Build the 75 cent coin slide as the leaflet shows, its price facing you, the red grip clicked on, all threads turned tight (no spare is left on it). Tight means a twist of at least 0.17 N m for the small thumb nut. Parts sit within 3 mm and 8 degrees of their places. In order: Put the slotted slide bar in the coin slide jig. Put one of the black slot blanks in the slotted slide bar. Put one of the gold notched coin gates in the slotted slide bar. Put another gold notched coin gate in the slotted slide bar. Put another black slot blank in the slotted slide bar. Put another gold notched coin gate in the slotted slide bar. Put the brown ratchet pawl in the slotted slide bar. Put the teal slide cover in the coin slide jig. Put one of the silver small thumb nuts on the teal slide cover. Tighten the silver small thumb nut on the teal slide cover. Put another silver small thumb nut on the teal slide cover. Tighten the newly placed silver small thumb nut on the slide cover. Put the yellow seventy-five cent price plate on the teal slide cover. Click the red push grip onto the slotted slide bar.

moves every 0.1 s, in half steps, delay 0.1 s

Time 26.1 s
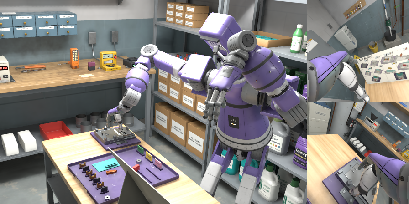C520 R458688642500600501417500556035t515514624i515584626m506544575r490540566e500604691 L554597493500600500557500582096t515512623i521394624m504394625r487393622e622601512

R458508379498436501500t500502500i500490500
R458508379498436501500t500501500i500495500
R458508379498434501500i500497500
R459508381498436501500t501511498i501489498m500500498r500500498
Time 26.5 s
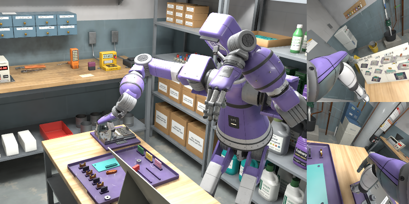C520 R449690617500600501401500513027t515518624i516576626m506544575r490540566e493615682 L554597493500600500557500582096t515512623i521394624m504394625r487393622e622601512

R459508381498436501500t500501500i500498500m500500499r500499500
R456508380498436501500t500499500i499502500r500500501
R457510382498436501500m500500501r500500501
R463510397498444501500
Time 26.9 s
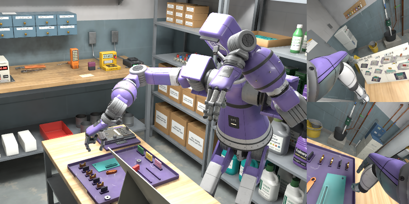C520 R442691596501600501403501474023t515520624i515573625m506544574r490540566e489624674 L554597493500600500557500582096t515512623i521394624m504394625r487393622e622601512

R470510414499452503500e484530442
R478512439499466503500
R487518464498480501500
R493518483
